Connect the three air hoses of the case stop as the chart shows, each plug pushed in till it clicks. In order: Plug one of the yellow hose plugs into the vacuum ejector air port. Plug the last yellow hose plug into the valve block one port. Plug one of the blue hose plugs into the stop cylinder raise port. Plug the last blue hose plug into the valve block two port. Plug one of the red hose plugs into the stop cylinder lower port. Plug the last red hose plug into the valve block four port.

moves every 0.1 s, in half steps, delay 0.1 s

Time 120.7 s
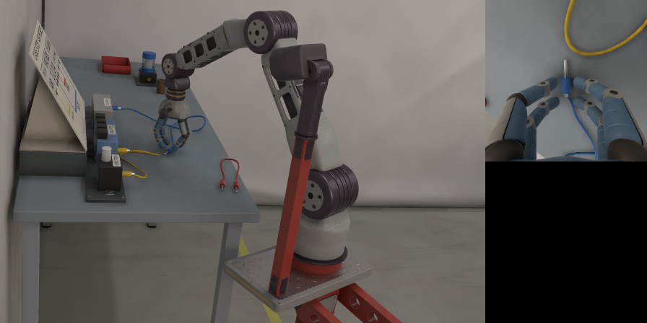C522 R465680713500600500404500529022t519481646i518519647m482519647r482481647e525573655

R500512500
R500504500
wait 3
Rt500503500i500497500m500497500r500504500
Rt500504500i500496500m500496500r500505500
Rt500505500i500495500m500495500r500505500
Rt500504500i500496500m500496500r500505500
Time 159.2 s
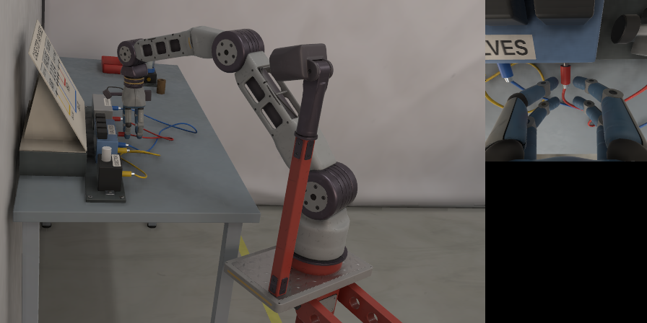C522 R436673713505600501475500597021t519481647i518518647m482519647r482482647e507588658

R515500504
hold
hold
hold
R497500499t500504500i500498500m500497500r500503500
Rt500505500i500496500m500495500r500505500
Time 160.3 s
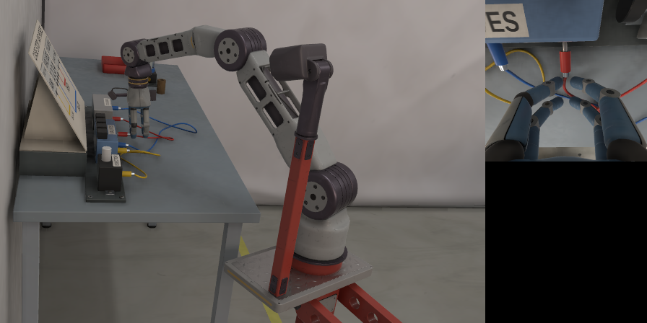C522 R440673714508600501476500597008t519489647i518513646m482512647r482488647e508587658

Rt500507499i500496500m500495500r500505500
Rt500507499i500496500m500495500r500505500
R498500501t500502499i500496500m500495500r500505500
Ri500495500m500494500r500506500
R498500501i500494499m500493499r500507499
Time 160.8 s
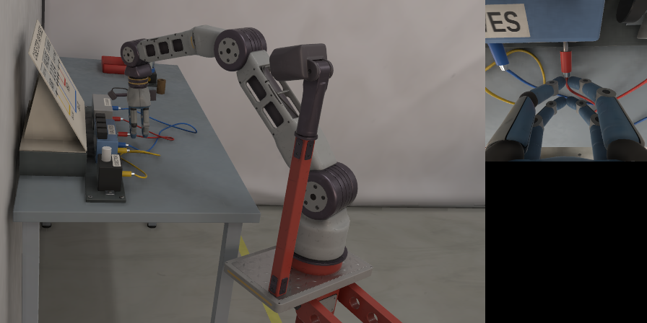C522 R440673714508600501476501597002t518491648i518509647m482507648r482493648e508587658

R490500498i500494499
R482500495i500494500
R476500491i500493500
R471500489i500497499
R468502488t501515493i500481490m500478489r500521489
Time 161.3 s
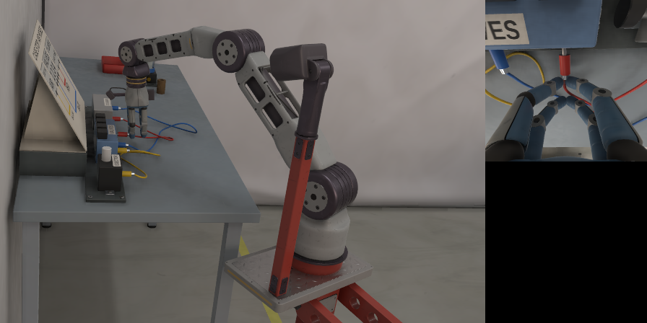C522 R438673714508600502476500597002t518489648i518507649m482506649r482494649e506588658

R473502490t501526486i500465477m500465477r500535477
R476500491t501532480i500455467m500457467r500543467
hold
Rt501530482r500542468
R494500496
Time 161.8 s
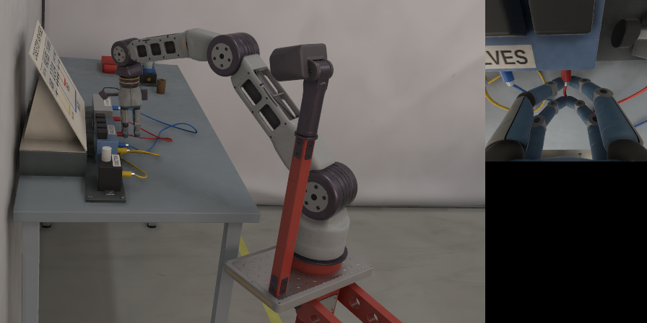C522 R434673712509600502476500597003t517492647i518511649m482505648r482495648e503591658

hold
R497500497
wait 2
R498500496t501526485i500459472m500462473r500538473
R499500498t501512493i500477486m500481487r500519487
Rt501496499i500500496m500505497r500495497
R499496498t500490500i500508498m500514499r500486499
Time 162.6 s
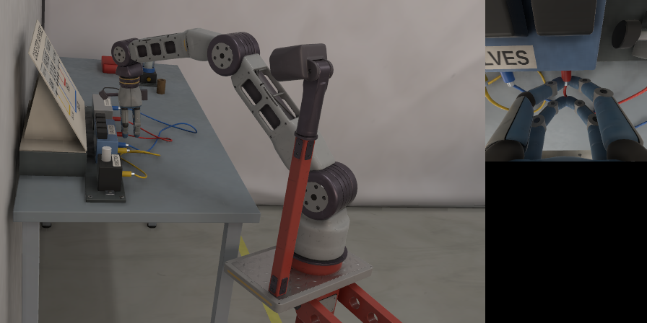C522 R434673712508600502476500597003t518491647i518511649m482505648r482495648e504590658

R499480498t500489500i500509498
R504462500t500491501i500509499
R522448505t500497500i500504499m500505500
R537438509t500501500i500501500
R555432514i500499501
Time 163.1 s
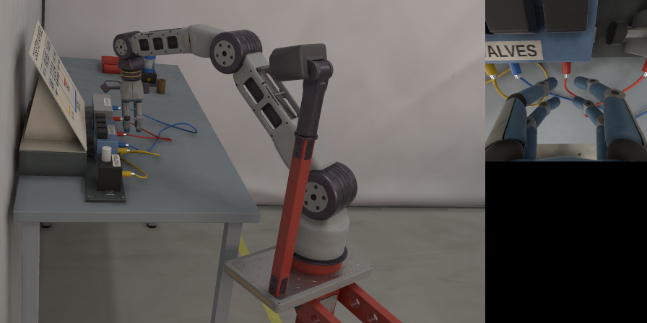C522 R436666712508600502476500597025t518479647i518521646m482518647r482482647e506588657

R569428517501500502500
R576424518499500503500i500499500
R575426519499500503500
R570432518
R562438516498500501500
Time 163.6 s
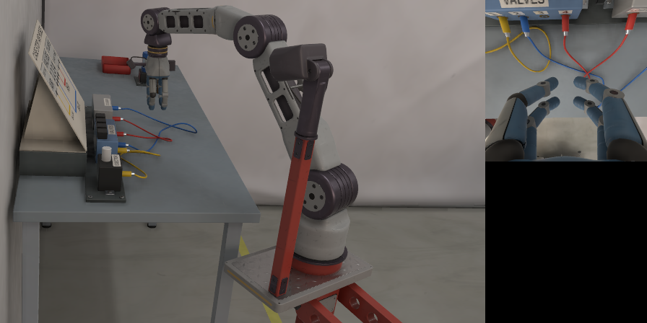C522 R453647717506600502476500597022t518481647i518519647m482519647r482481647e521575654

R547454511498500501500
R533468509
R517484503
hold
hold
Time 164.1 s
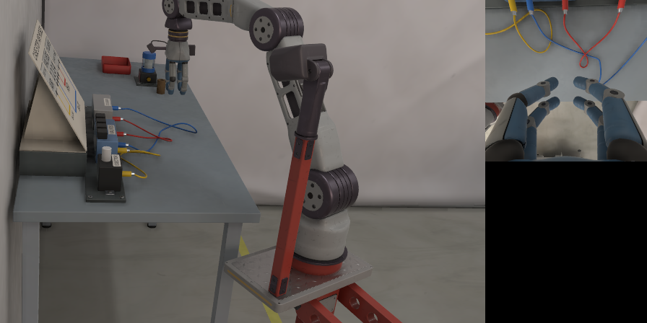C522 R465635720505600501476500597022t518481647i518519646m482519647r482481647e529570652

hold
hold
hold
hold
hold
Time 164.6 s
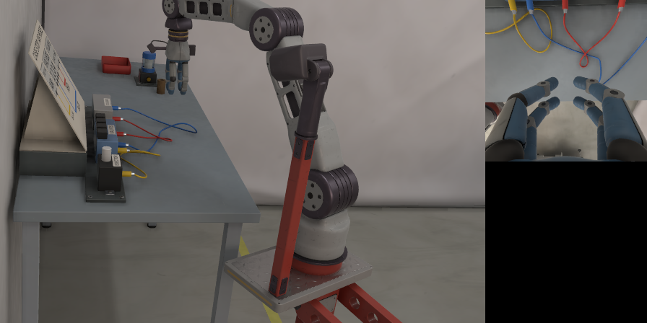C522 R465635720505600501476500597022t518481647i518519646m482519647r482481647e528570652

hold
hold
hold
hold
hold
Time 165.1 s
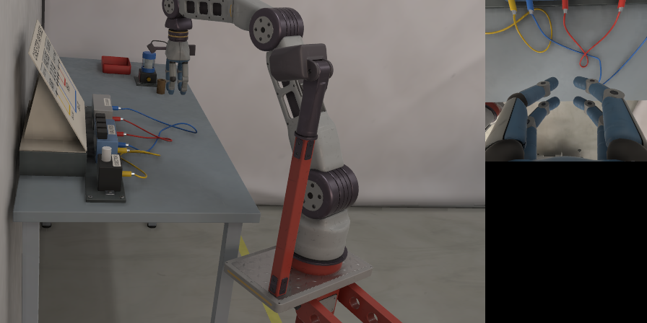C522 R465635720505600501476500597022t518481647i518519646m482519647r482481647e528570652

done
